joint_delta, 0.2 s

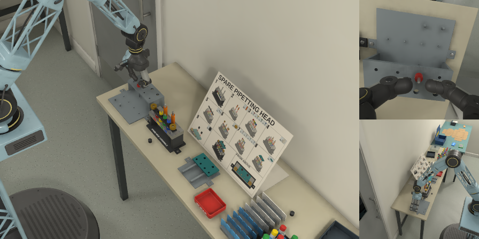R joints 5 35 11 114 -11 32 -82, 657 44 98, 0 0 -100, -10 100 0, 19, tips 0 -23 158, 30 125 157, 0 20 160, -30 125 157. Torso joints 519. Base. Camera -86 -1351 1509, 39 57 -72, 82 -57 0

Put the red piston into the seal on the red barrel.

R492514492503492479508499t500500500i500501500m500501500r500499501 B500500500
